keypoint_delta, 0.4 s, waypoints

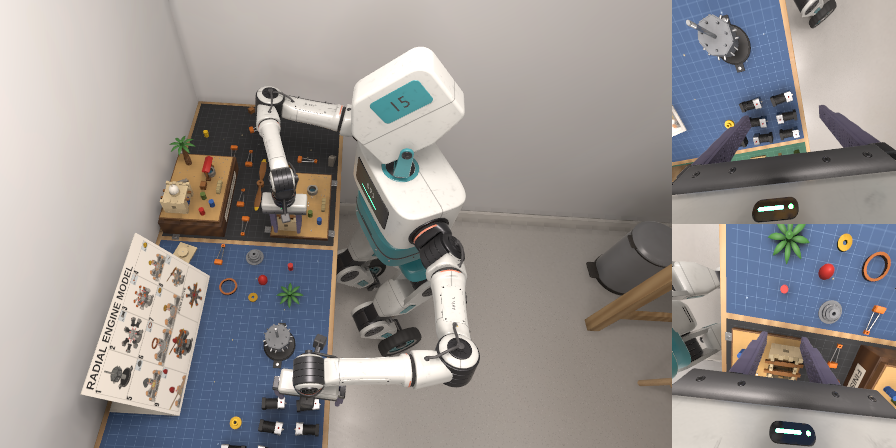R -106 1204 724, 0 100 1, -100 0 2, 62. L -17 1146 202, 0 100 0, 99 0 -11, 128. Base. Camera 1314, 4 85 53, 100 -4 0

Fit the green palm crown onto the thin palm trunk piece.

R508524393467501501531501498 L500500500500499500500499500 B500500500
